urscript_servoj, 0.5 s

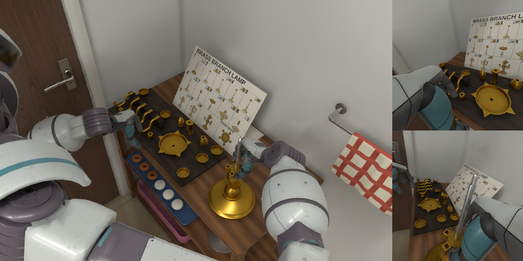R joints 81 61 -86 103 108 -43 -18, 613 -187 194, -25 25 -94, 63 78 4, 30, tips 22 24 153, 22 93 155, 9 55 79. L joints 5 29 -23 139 -13 -94 87, 467 200 126, 27 -22 -94, -65 -76 -1, 42, tips 22 -15 153, 21 -100 154, 8 -55 93. Torso joints 539. Base. Camera 61 -608 1117, 44 51 -74, 76 -65 0
servoj([1.4213, 1.0611, -1.5033, 1.7933, 1.8865, -0.7562, -0.3217]) # right
rq_move(191) # right
set_thumb([0.022, 0.024, 0.153]) # right
set_index([0.022, 0.093, 0.155]) # right
set_middle([0.009, 0.055, 0.079]) # right
servoj([0.0803, 0.5079, -0.4050, 2.4178, -0.2240, -1.6449, 1.5249]) # left
rq_move(165) # left
set_thumb([0.022, -0.015, 0.153]) # left
set_index([0.021, -0.100, 0.154]) # left
set_middle([0.008, -0.055, 0.093]) # left
set_torso([0.539])
set_base([0.000, 0.000, 0.0000])

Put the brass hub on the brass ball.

servoj([1.4188, 1.0593, -1.5031, 1.7901, 1.8857, -0.7548, -0.3232]) # right
rq_move(192) # right
set_thumb([0.022, 0.023, 0.153]) # right
servoj([0.1494, 0.4710, -0.4080, 2.3668, -0.2215, -1.6655, 1.5036]) # left
rq_move(166) # left
set_index([0.021, -0.101, 0.154]) # left
set_middle([0.008, -0.055, 0.092]) # left
